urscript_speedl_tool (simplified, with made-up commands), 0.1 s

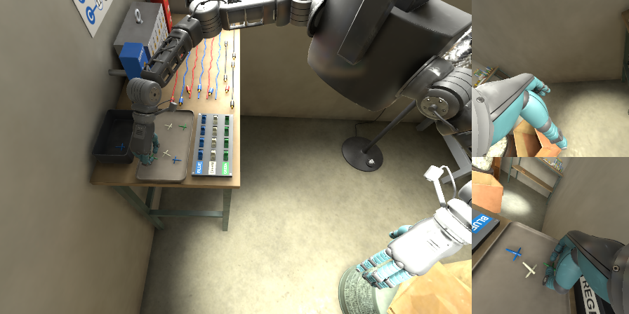R -244 690 387, 3 100 -1, -24 0 -97, 6, tips 18 32 106, 18 62 108, 6 44 74, -10 40 66. L 340 513 66, 0 100 0, 79 0 62, 96, tips 15 12 123, 21 -106 124, 4 -106 125, -13 -107 122. Camera 700, 5 87 50, 100 -5 0

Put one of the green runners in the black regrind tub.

right: speedl(in_tool([0.003, -0.001, 0.030, 0.00, 0.00, 0.00]), a=5)
right: rq_move(241)
right: set_thumb([0.000, 0.000, 0.000])
right: set_index([0.000, 0.000, 0.000])
right: set_middle([0.000, 0.000, 0.000])
right: set_ring([0.000, 0.000, 0.000])
left: speedl(in_tool([0.000, 0.000, 0.000, 0.00, 0.00, 0.00]), a=5)
left: rq_move(0)
left: set_thumb([0.000, 0.000, 0.000])
left: set_index([0.000, 0.000, 0.000])
left: set_middle([0.000, 0.000, 0.000])
left: set_ring([0.000, 0.000, 0.000])
